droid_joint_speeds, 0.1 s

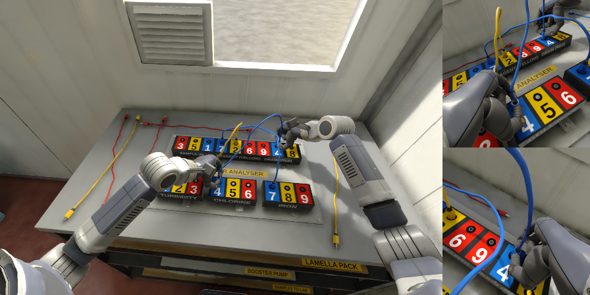R joints 34 52 -53 70 53 -61 11, 640 -155 854, -1 34 -94, 98 17 5, 2, tips 17 34 106, 19 57 109, 7 45 62, -10 43 55, -22 42 50. L joints 54 36 -82 112 35 -66 41, 459 46 853, -3 -43 -90, -98 18 -5, 2, tips 19 -35 107, 18 -58 109, 6 -45 63, -10 -43 56, -22 -42 51. Torso joints 527. Base. Camera 109 8 1388, 68 6 -73, 9 -100 0

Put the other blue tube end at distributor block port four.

[0.01, 0.02, 0.02, 0.03, 0.02, -0.07, 0.04, 1.00, -0.011, -0.081, 0.032, -0.011, 0.098, 0.041, 0.000, 0.000, 0.000, 0.000, 0.000, 0.000, 0.000, 0.000, 0.000, 0.04, -0.03, -0.03, 0.06, -0.03, -0.02, 0.01, 1.00, -0.020, 0.131, 0.101, -0.040, -0.149, 0.101, 0.000, 0.010, 0.050, 0.000, 0.000, 0.020, 0.000, 0.000, 0.010, 0.001, 0.000, 0.000, 0.00]
